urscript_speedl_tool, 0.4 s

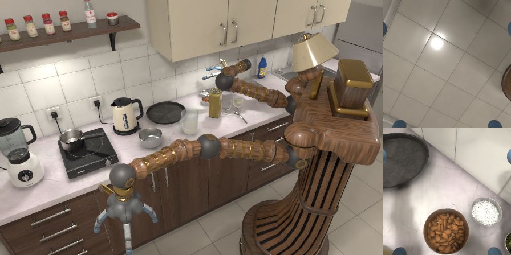R 133 987 1970, -82 55 18, 53 59 60, 195, tips 0 -110 179, 109 0 179, 0 109 179, -109 0 179. L -272 948 693, -12 99 7, -25 -10 96, 195, tips 0 110 179, 110 0 179, 0 -110 179, -110 0 179. Camera 1174, -1 58 81, 100 2 0

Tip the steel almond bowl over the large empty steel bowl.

speedl(in_tool([-0.012, 0.010, 0.031, 0.00, 0.00, 0.00]), a=5) # right
rq_move(0) # right
set_thumb([0.000, 0.000, 0.000]) # right
set_index([0.000, 0.000, 0.000]) # right
set_middle([0.000, 0.000, 0.000]) # right
set_ring([0.000, 0.000, 0.000]) # right
speedl(in_tool([0.000, 0.000, 0.000, 0.00, 0.00, 0.00]), a=5) # left
rq_move(0) # left
set_thumb([0.000, 0.000, 0.000]) # left
set_index([0.000, 0.000, 0.000]) # left
set_middle([0.000, 0.000, 0.000]) # left
set_ring([0.000, 0.000, 0.000]) # left
